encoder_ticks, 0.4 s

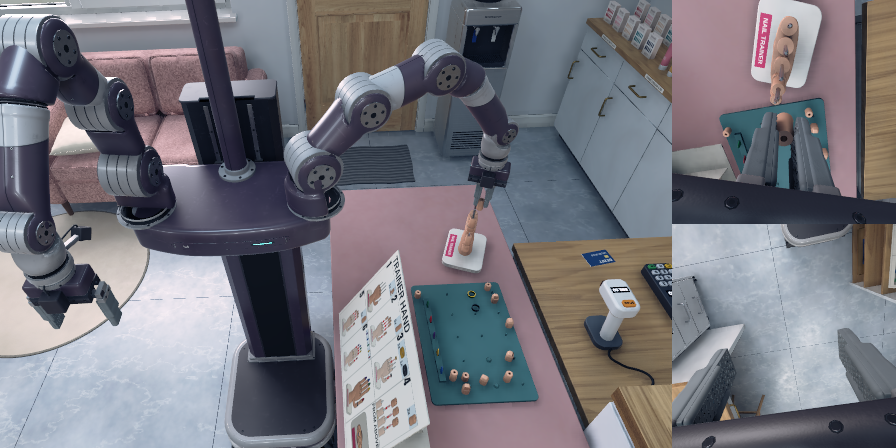R joints 9 2 15 123 0 39 -9, 341 -230 409, 0 0 -100, 0 100 0, 94. L joints 108 44 18 79 1 39 -130, -78 631 264, 2 -1 -100, 37 93 0, 16. Torso joints 899. Base. Camera 834 220 1105, -71 1 -70, 4 100 -3
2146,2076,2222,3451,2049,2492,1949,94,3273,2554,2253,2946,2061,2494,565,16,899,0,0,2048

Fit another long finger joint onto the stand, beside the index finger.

2147,2077,2222,3451,2048,2491,1949,94,3317,2589,2234,2899,2053,2522,527,0,899,0,0,2048
